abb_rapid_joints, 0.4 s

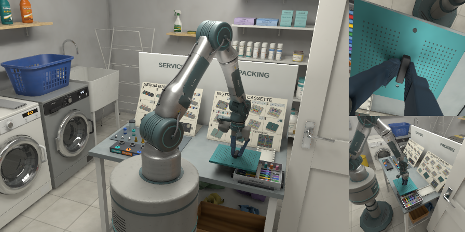R joints -3 31 123 2 25 -30, 475 22 91, 1 1 -100, -52 85 1, 15. Torso joints 267. Base. Camera -521 -818 786, 56 75 -37, 81 -59 2
MoveAbsJ [-2.5,31.3,123.0,1.5,25.3,-30.4], vmax, fine, tool0;
g_MoveTo 15.3;
Set_torso [267.1];
Set_base [0.0,0.0,0.0];

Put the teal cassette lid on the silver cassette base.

MoveAbsJ [7.6,36.6,112.3,0.5,31.1,-40.7], vmax, fine, tool0;
g_MoveTo 8.8;
Set_base [0.1,-0.1,0.0];
